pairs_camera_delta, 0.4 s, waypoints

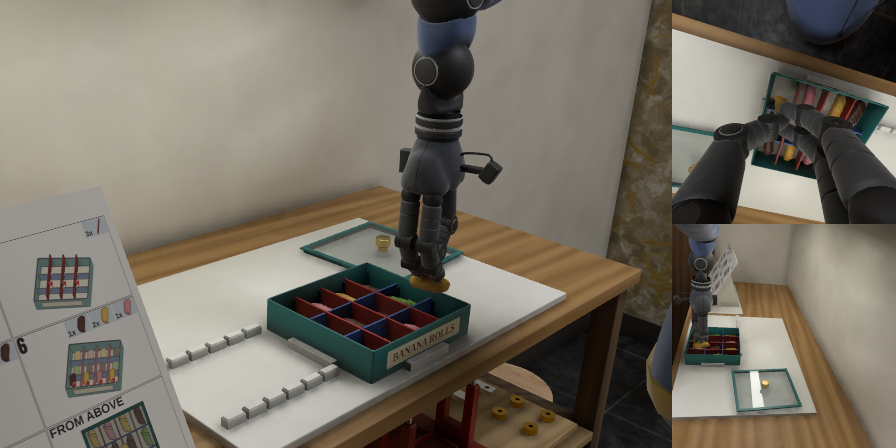R 125 54 1113, -3 94 35, -52 28 -80, 0, tips 0 -4 175, 15 3 177, -15 3 178. Base. Camera 533, 5 -94 -34

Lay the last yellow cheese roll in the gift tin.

position x=+18 y=+12 z=-6 rotation rx=+1.0 ry=+9.3 rz=+3.6 thumb thumb_x=+0 thumb_y=+11 thumb_z=-6 index index_x=+0 index_y=-10 index_z=-5 middle middle_x=+0 middle_y=-9 middle_z=-4 | base forward=+0 left=+0 turn_left=+0.0
